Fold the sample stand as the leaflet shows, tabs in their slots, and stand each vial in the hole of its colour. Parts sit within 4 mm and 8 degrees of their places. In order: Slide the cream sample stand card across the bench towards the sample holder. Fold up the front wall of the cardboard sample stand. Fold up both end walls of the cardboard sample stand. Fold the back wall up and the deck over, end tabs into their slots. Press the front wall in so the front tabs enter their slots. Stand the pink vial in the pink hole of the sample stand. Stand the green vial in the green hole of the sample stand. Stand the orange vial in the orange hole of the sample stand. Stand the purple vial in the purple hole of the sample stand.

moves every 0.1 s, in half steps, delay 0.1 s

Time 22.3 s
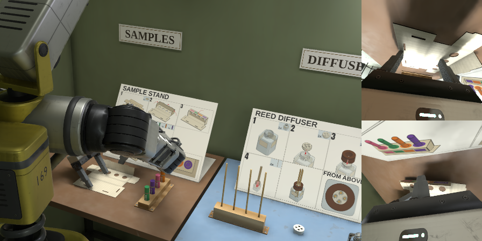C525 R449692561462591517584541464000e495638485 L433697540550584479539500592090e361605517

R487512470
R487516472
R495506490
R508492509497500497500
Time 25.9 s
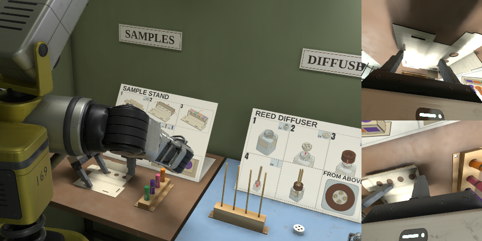C525 R460693545500600500592500460000e499636485 L432697540550584478539500592090e361606517

R481520512
R486522509
R493522507
R497524503
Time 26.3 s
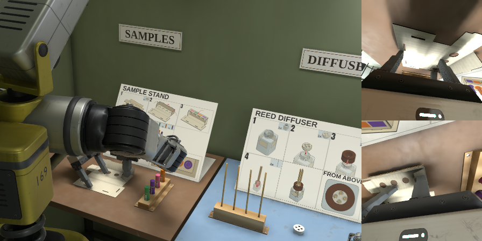C525 R457697547500600500592500460000e495637486 L432697540550584478540500592090e361606517

R500522503 L499522499
R501518501 L499504499e493504499
L499484499
L500480500
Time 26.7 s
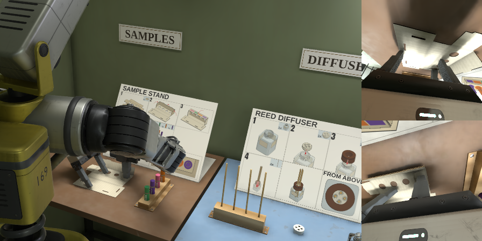C525 R457698547500600500592500460000e494637486 L432696539549584478540501592090e360605517

hold
hold
hold
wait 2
L502504504
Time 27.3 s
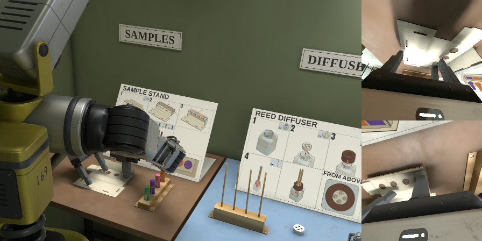C525 R457698547500600500592500460000e494637486 L432694539549585479540500592090e360604517

hold
hold
hold
L470484527508500518460e495474503
L442470553518504534460e499456507
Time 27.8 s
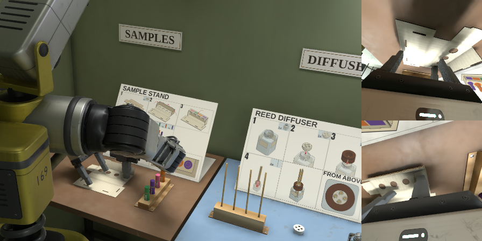C525 R457698547500600500592500460000e494637486 L432694540547586479540501592090e360602517

L438478563523520537460e512472505
L447496557523540534460e528490501
L463504547521556524460e531502498
L478506537518568516481
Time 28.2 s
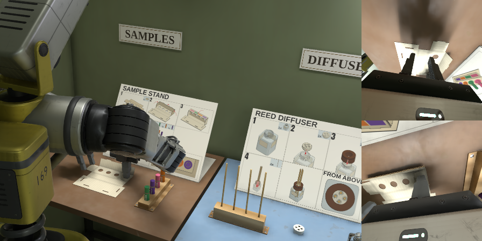C525 R457698547500600500592500460000e494637486 L419690553520597489558497581008e364598518

L486508528513572509500
L490508523512572505500
L493508523512572505500
L493508523512572505500
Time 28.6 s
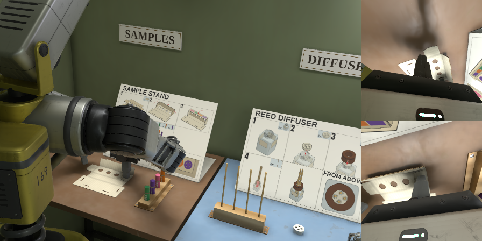C525 R457698547500600500592500460000e494637486 L416691558509599492592495539000e369602517

L494508522510572504500
L493508523510572504500
L496508523510572504500
L497510521507566504500
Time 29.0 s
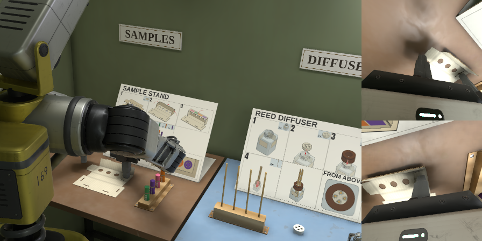C525 R457698547500600500592500460000e494637486 L414692563502600497599498485000e371605516

L499520513506542503500
L504532504
L504532501
L506526500
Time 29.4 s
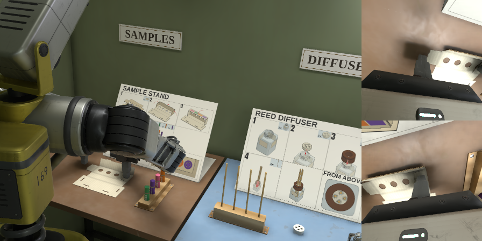C525 R457698547500600500592500460000e494637486 L414697565500600500592500460000e375609515

L511514497
L515504495
L514502496
L510498498
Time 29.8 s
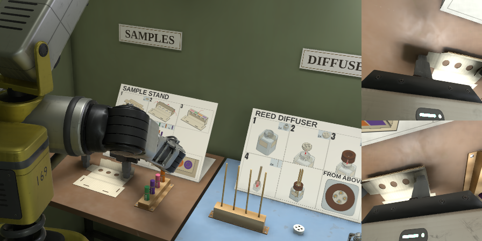C525 R457698547500600500592500460000e494637486 L416699564499600500592501461000e376610514

L511492497
L511488497
L514488496
L517486493
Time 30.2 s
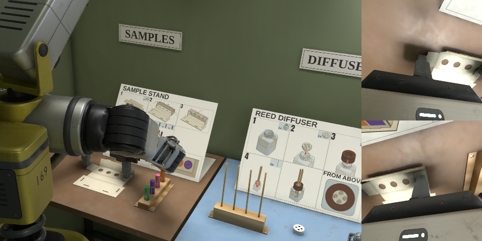C525 R457698547500600500592500460000e494637486 L416697564499600501592501461000e376608515

L521484492
L526486489
L533492487
L537498485
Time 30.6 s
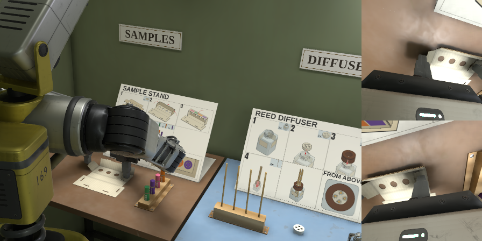C525 R457698547500600500592500460000e494637486 L419692563499600501592501461000e376605516

L532504488
L528506490
L525514490
L522520490
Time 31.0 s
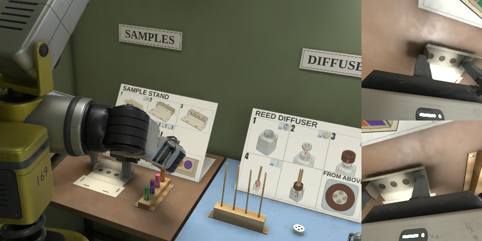C525 R457698547500600500592500460000e494637486 L426693560500600500592500460000e381607514

L514522496
L507522498
L503518500
L500516503
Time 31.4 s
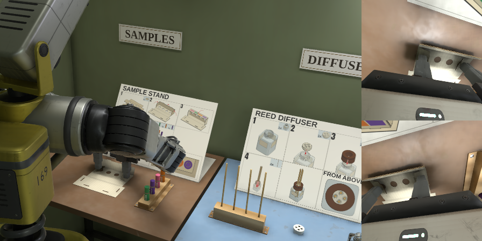C525 R457698547500600500592500460000e494637486 L429697558500600500592500461000e384610513

L500512503
hold
hold
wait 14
R503504500 L497500503
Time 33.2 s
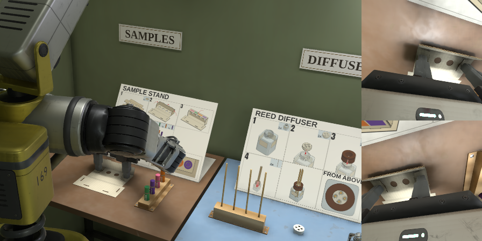C525 R457698547500600500592501460000e494637486 L429697558500600500592500460000e384611512

R504490501 L497488503
R506476500 L493476505
R508466497 L492468503
R510468495 L492468503
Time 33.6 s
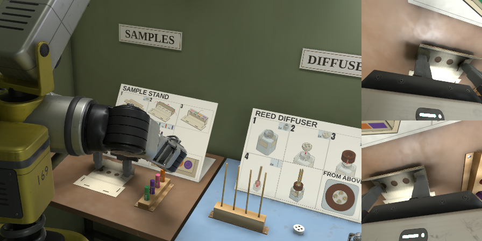C525 R457694547500600500592500460000e496636486 L428694559500600500592500461000e381606514

R510474495 L490474505
R505486497 L495484503
R501496499
R500500500
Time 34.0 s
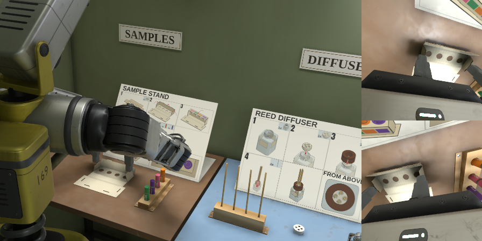C525 R459689546500600500592500460000e498636485 L426689560500600500592500461000e378603515

hold
hold
hold
R499500499
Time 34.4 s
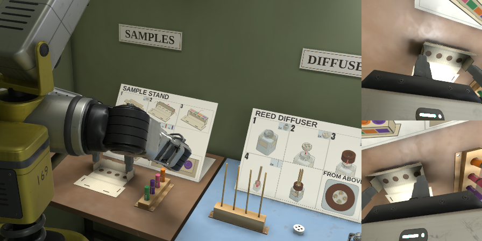C525 R459689546500600500592500460000e498636485 L426689560500600500592500461000e379603515

L499500499
R500500497
hold
hold
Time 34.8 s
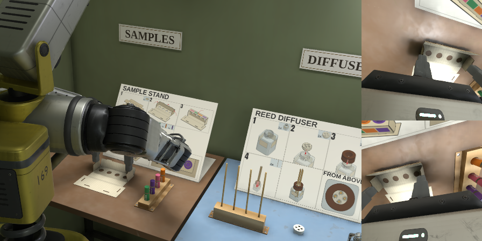C525 R459689546500600500592500460000e499636485 L426689560500600500592500461000e378603516

hold
R500500500500500500540 L500502500500500500540
hold
hold
hold
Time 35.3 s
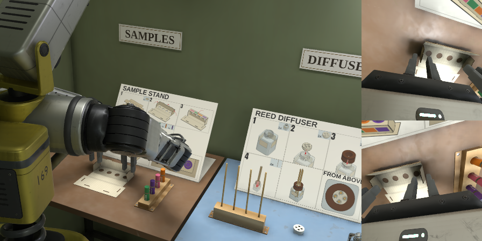C525 R459689546500600500592500460040e499636485 L426689560500600500592500461040e378603516

hold
hold
R503518500e503498500 L503516500
R506534500 L503532500
R507536498 L500534500500502500500
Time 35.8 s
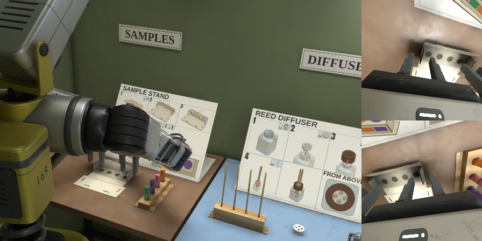C525 R460693546500600500592500460040e499636485 L427693560500600500592500461040e380606515

R505528497 L497528503
R501514499 L497516503
R500504500
hold
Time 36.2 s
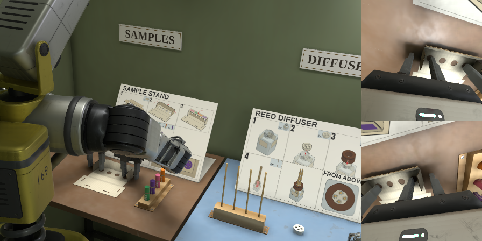C525 R460697545500600500592500460040e498637484 L426697560500600500592500460040e381609514

hold
hold
R500500500500500500460 L500500500500500500460
hold
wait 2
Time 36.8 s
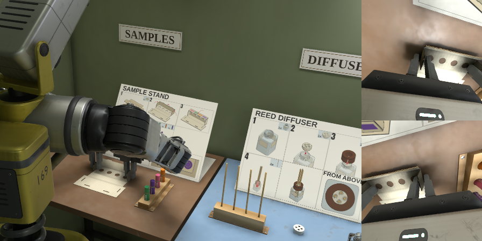C525 R460696545500600500592500460001e498637484 L426696560500600500592500460002e381609514

hold
hold
R500500500500500500515 L501500499500500500515
hold
R500502500
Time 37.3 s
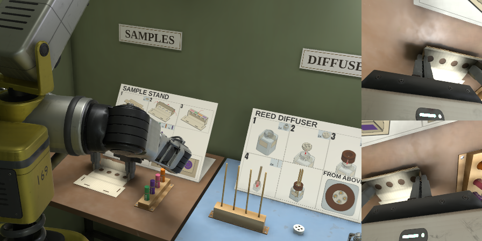C525 R460696545500600500592500460016e498637484 L426697560500600500592500460016e381609514

hold
hold
hold
hold
R501484499 L499484501500500500524
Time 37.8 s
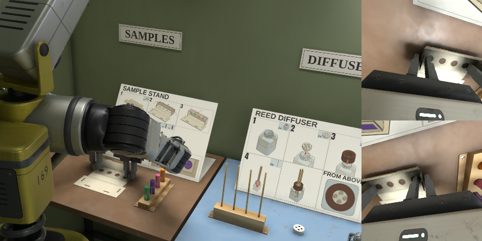C525 R460697545500600500592500460016e498637484 L426696560500600500592500460016e381609514

R501466499 L499466501
R501456501 L499456501
R502458504 L500460497497496500500
R497472516503500505500 L500474492491472498500
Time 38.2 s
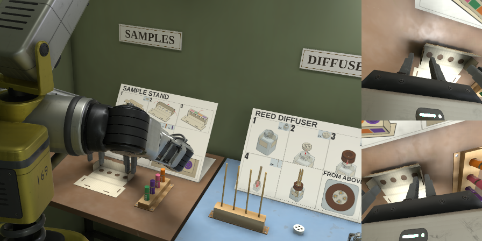C525 R461688546500600500592500460016e500635485 L426688560500600500592500461040e378603516

R492488530505500512500 L499490483488446495500
R489496539505500515500 L499498477486436495500
R488496543508500515500 L499498477484434494500
R487496542508500515500 L500498479484432494500
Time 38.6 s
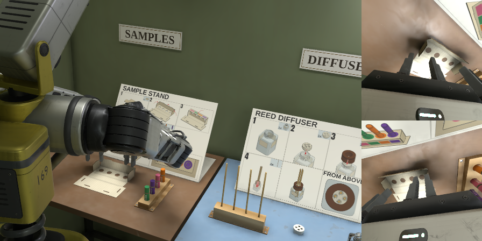C525 R458686553490599504591511460016e498633487 L426687556506599491600494505040e374602517

R487496542508500515500 L499498480484432494500
R485498540508500515500 L500498479484434494500
R481500536506500514500 L500498479484434494500
R480504531505500512500 L502498480483434492500e469490505
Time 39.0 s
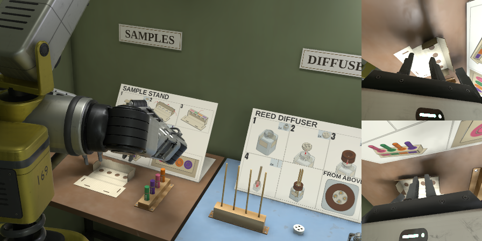C525 R455686562479597509589523461016e494632490 L426686551517597485584493554040e367601517

R477506525506500511500 L502500477481434491500
R479506521506500508500 L503504473481436491500
R481506515503500505500 L504508469481440488500
R484506512502500504500 L505520461482458484500
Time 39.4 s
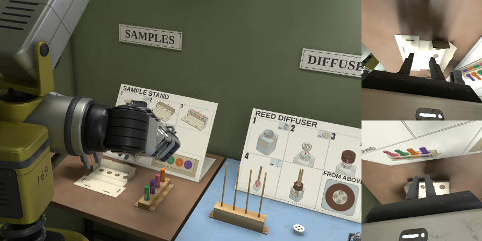C525 R450687566472595512587530462016e489631492 L427687545533593484548498588040e358600518

R488504511502500504500 L505528459486480480500
R495502506 L504520471492494485500
hold
hold
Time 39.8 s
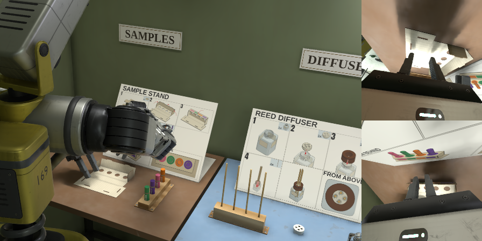C525 R448688568470595513587532463016e487631493 L428691539543588481540500592040e352604516

hold
hold
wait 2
R498522496500502500484 L500520500
R497542492 L501538499
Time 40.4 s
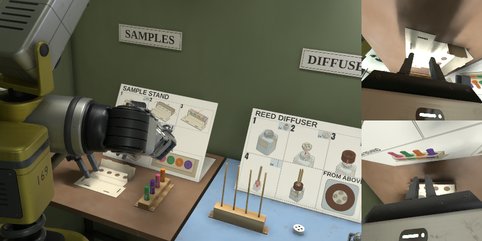C525 R448690568470595513587532462000e487631492 L428692539543588481540500592040e353606516

R495546488 L501544499
R494534486 L500536500
R490524481 L499524499
R490516478
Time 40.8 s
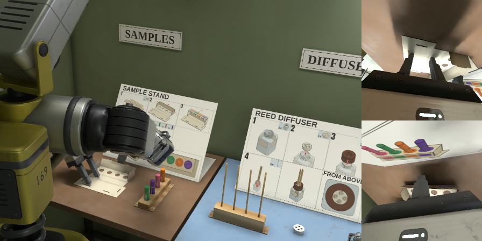C525 R447697564471595513587532462000e486635490 L428697539544588481540500592040e354610515

R490512475
R490512472
R492506482
R491498486 L499524499
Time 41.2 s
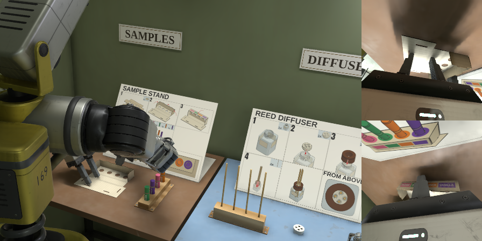C525 R446697561471595515586532462000e490638487 L428697539544588480541500591041e354610516

R489492488e508496500
R489490488
R489488485
R488486484
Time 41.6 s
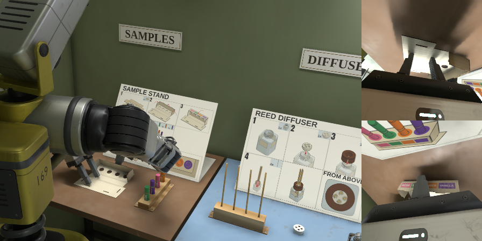C525 R446694560471595515587532462000e492637487 L428697539544588480541500591041e354610516

R486486480
R486486477
R484488473
R487494475
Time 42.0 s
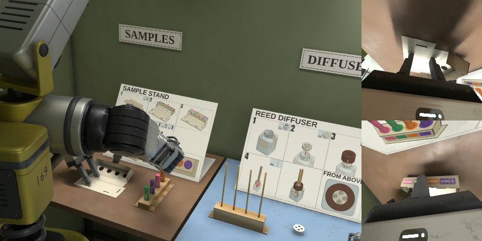C525 R444689557471594516586533462000e494638486 L428697539544588480541500591041e354610515

R500512500
R514528529 L499522499
R516536539496498502500 L499506499
R515532537 L494490495
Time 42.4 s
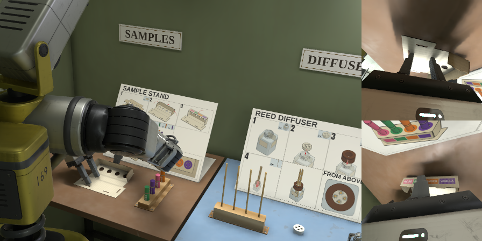C525 R446693561470595513587532462000e490636488 L428697539543588481541500591040e354609516

R508526521 L470486471499498499500
R502518507 L449492449497498495500
R497512500498500493500 L460516461497500495500
R494508497497500489500 L487532488e494516495
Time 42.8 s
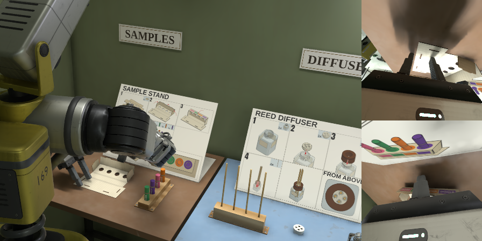C525 R447697564472595512587531462000e486635490 L420697532546587480540500592040e344607514

R492504491 L500526500
R492502482 L499524499
R493490483
R494478486
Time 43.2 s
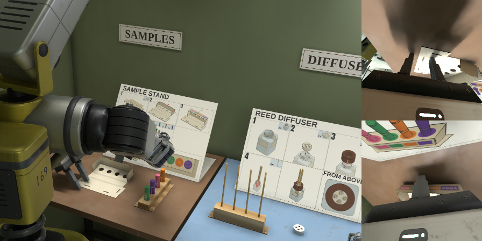C525 R445696561475596512588528462000e487636489 L420697532547586480540499592039e344607514

R494470486
R490476481
R489490474497500500500
R485508468
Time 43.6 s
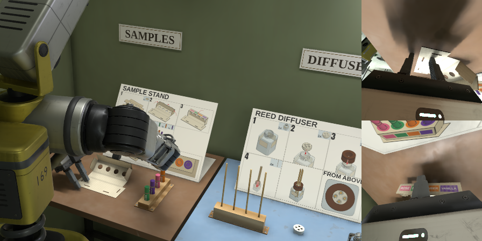C525 R443690557475596512588528461000e491637487 L420697532547586480540499592039e344607514

R484532467
R484544473
R487538475
R490522481
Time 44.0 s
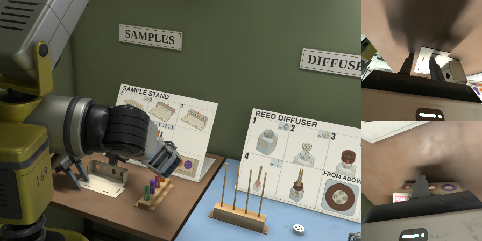C525 R440697551475596511588527461000e492641483 L420697532547586480540499592039e344607514

R495506488
R497498495e508496500
R497492495
R495486493
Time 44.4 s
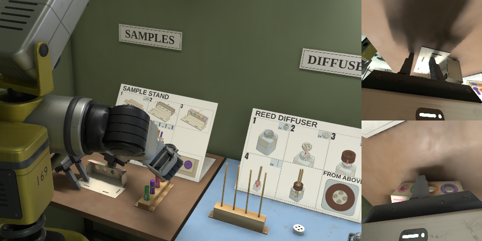C525 R440696549475596512588527461000e493641483 L420697532547586480540499591039e344607514

R492486491
R492488491
R492492488
R495496490
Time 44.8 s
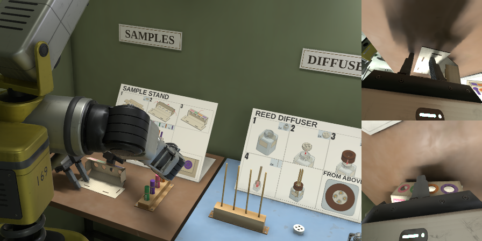C525 R439693547475596512588527461000e494641482 L420697532547586480540499591039e344607514

R512502508500500508500
R536510529504500517500
R564510549510500525500
R575506554513500528500
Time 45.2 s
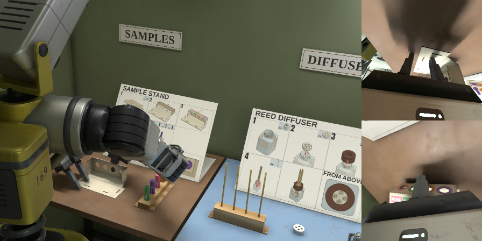C525 R446694552465592515584539463000e498642480 L420697532547586480540499591039e344607514

R552504535510500519500
R518504513
hold
R500502503
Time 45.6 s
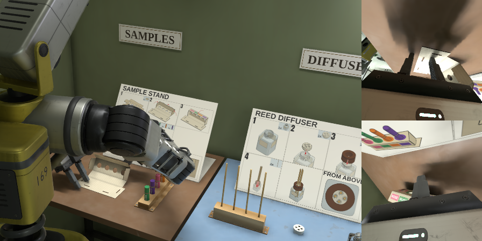C525 R453694557457588519581547465000e501641479 L420697532547586480540499591039e344607514

hold
hold
R500502506
R500504506
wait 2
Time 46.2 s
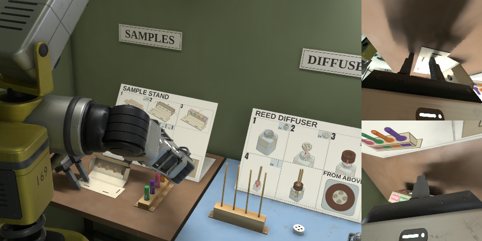C525 R453694557457588519581547465000e501641479 L420697532547586480540499591039e344607514

hold
L499502499
L499482499499500507500
L497464506505502515500
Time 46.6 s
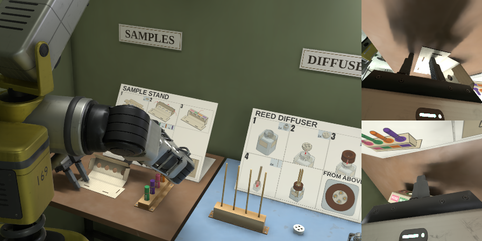C525 R453695558457588519581547464000e501641479 L420696532545587480540500592040e344605515

L492458515510506525500
L483472525513504530500
L479488532515502532500e540460509
Re500500500 L479500532515500532500e540480506
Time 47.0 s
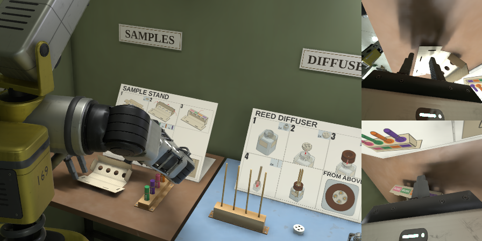C525 R453694557457588519581547464000e501641479 L417689536526596488543500590040e351593517

Re500498500 L482512529515500532500e541496505
L487524521515500532500e544506502
L492532509514500529500e544520502
L496532504511500518500e523526499
